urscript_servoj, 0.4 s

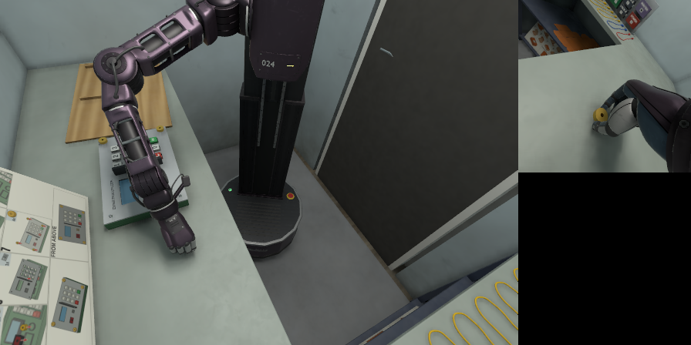R joints 72 47 -108 78 96 -22 -19, 546 -192 863, 0 -1 -100, 73 69 0, 12, tips 12 21 105, 13 56 106, 5 37 62, -9 34 55, -18 33 50. Torso joints 753. Base. Camera 810 -28 1501, -64 0 -77, -8 99 7
servoj([1.2586, 0.8139, -1.8802, 1.3580, 1.6735, -0.3763, -0.3246])
rq_move(217)
set_thumb([0.012, 0.021, 0.105])
set_index([0.013, 0.056, 0.106])
set_middle([0.005, 0.037, 0.062])
set_ring([-0.009, 0.034, 0.055])
set_little([-0.018, 0.033, 0.050])
set_torso([0.753])
set_base([0.000, 0.000, 0.0000])

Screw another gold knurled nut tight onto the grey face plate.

servoj([1.3366, 0.8594, -1.8940, 1.4501, 1.6105, -0.4234, -0.2231])
rq_move(255)
set_thumb([0.013, 0.029, 0.103])
set_index([0.014, 0.048, 0.103])
set_middle([0.005, 0.037, 0.057])
set_ring([-0.009, 0.034, 0.052])
set_little([-0.017, 0.033, 0.047])
set_base([0.000, 0.000, -0.0006])
